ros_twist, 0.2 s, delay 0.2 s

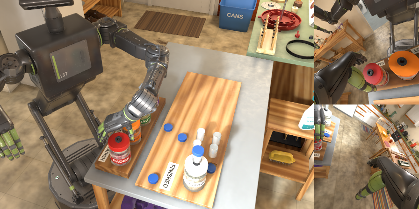R 359 -352 280, 0 0 -100, 100 0 0, 96, tips 15 -12 123, 21 106 124, 4 106 125, -13 107 122, -28 104 102. L 462 -43 161, 0 0 -100, 75 66 0, 86, tips 15 4 124, 21 -96 125, 4 -97 125, -12 -98 121, -27 -96 106. Base. Camera 1112 -414 991, -56 48 -68, 65 76 0

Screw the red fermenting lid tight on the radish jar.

right_twist: {linear: {x: 0.000, y: 0.004, z: 0.001}, angular: {x: 0.00, y: 0.00, z: 0.00}}
right_gripper: {position: 0.096}
right_thumb: {thumb_x: 0.000, thumb_y: 0.000, thumb_z: 0.000}
right_index: {index_x: 0.000, index_y: 0.000, index_z: 0.000}
right_middle: {middle_x: 0.000, middle_y: 0.000, middle_z: 0.000}
right_ring: {ring_x: 0.000, ring_y: 0.000, ring_z: 0.000}
right_little: {little_x: 0.000, little_y: 0.000, little_z: 0.000}
left_twist: {linear: {x: 0.003, y: 0.002, z: -0.001}, angular: {x: -0.03, y: -0.02, z: 1.74}}
left_gripper: {position: 0.058}
left_thumb: {thumb_x: 0.001, thumb_y: -0.014, thumb_z: 0.001}
left_index: {index_x: 0.000, index_y: 0.011, index_z: 0.001}
left_middle: {middle_x: 0.000, middle_y: 0.017, middle_z: 0.000}
left_ring: {ring_x: 0.000, ring_y: -0.016, ring_z: 0.000}
left_little: {little_x: 0.000, little_y: 0.000, little_z: 0.000}
cmd_vel: {linear: {x: 0.000, y: 0.000}, angular: {z: 0.00}}
